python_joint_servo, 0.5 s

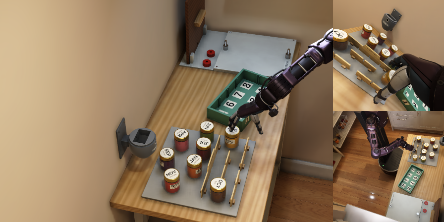R joints 73 59 -96 123 40 -56 68, 456 -143 134, -5 8 -100, 98 22 -3, 81, tips 13 -10 103, 18 89 104, 3 90 105, -11 90 102, -24 88 86. Torso joints 773. Base. Camera 37 1151 1417, 37 -66 -66, -89 -45 -4
arm.servo_j([1.281, 1.022, -1.682, 2.139, 0.705, -0.972, 1.195])
arm.gripper.move(0.081)
arm.move_thumb(0.013, -0.010, 0.103)
arm.move_index(0.018, 0.089, 0.104)
arm.move_middle(0.003, 0.090, 0.105)
arm.move_ring(-0.011, 0.090, 0.102)
arm.move_little(-0.024, 0.088, 0.086)
torso.move(0.773)
base.move(0.000, 0.000, 0.000)

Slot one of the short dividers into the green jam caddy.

arm.servo_j([1.440, 0.911, -1.921, 2.155, 0.589, -0.948, 1.279])
torso.move(0.772)
